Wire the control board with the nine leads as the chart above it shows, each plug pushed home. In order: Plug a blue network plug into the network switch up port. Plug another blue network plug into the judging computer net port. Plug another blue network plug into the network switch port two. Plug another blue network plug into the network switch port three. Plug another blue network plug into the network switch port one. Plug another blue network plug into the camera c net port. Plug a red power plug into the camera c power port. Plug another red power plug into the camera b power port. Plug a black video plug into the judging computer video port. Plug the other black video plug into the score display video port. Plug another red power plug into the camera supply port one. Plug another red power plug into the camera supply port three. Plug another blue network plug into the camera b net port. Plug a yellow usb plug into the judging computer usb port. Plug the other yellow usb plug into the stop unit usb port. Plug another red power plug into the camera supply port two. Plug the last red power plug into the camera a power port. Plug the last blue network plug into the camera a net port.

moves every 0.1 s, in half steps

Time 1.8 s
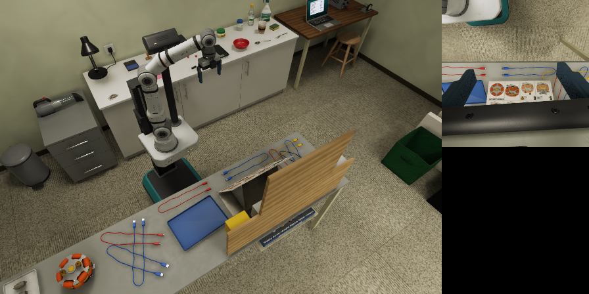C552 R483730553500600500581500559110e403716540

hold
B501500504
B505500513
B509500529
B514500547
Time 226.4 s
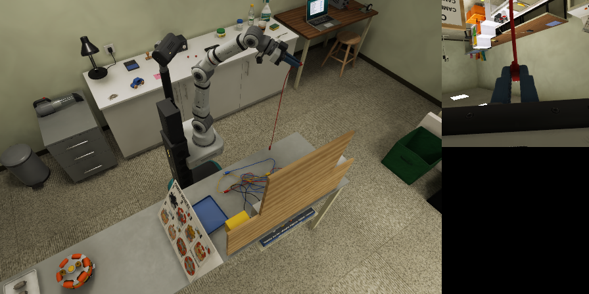C552 R588675506589540479522501597011e476717548

R639506570495450476500
R614504560498462480500
R591504553499472484500
R579504548499478484500
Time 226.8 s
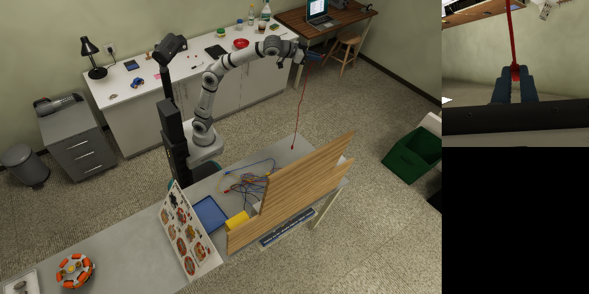C552 R612676519596527505495501600011e489719543

R574506541501482483500
R576504538503484480500
R578504531504488478500
R578502525505492476500
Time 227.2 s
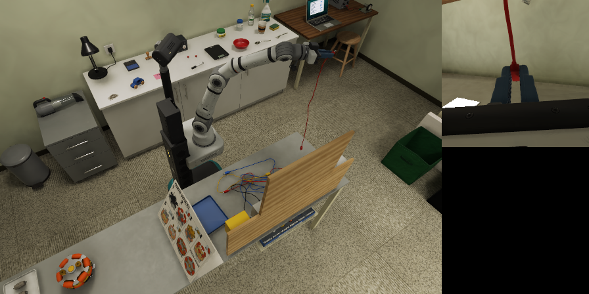C552 R628676527598514516484502599011e498721542

R569502515506496477500
R557504508506498479500
R532502501
hold
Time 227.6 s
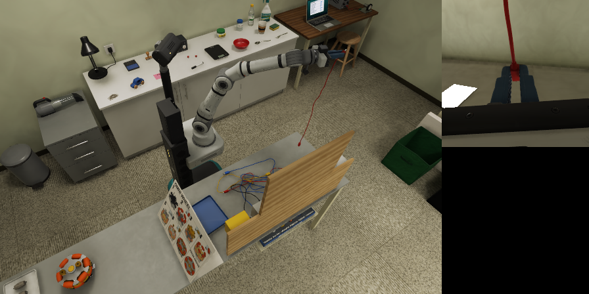C552 R640677529598500518482500598011e505724541

hold
hold
hold
hold
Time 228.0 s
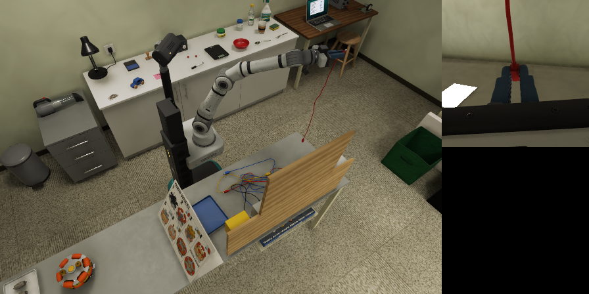C552 R639677529598500518482500598011e505724541

hold
hold
hold
hold
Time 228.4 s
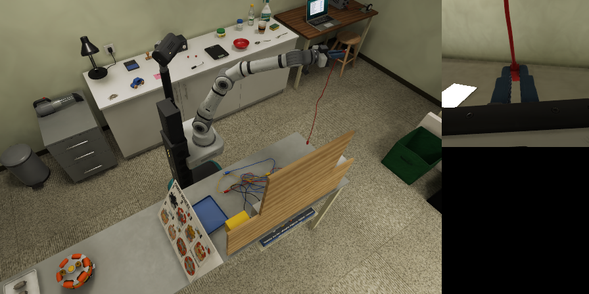C552 R639677529598500518482500598011e505724541

R496534499497500511500
R491572497495500524500
R477608494494502537500
R464626490495506545500
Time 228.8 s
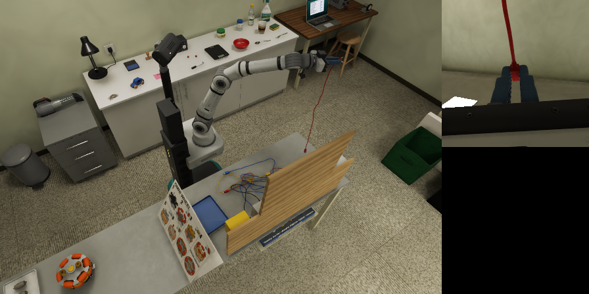C552 R637690529597515518482500598011e501722542

R447634484498514549500
R432628480500524548500
R420620478498530544500
R418616476499534540500
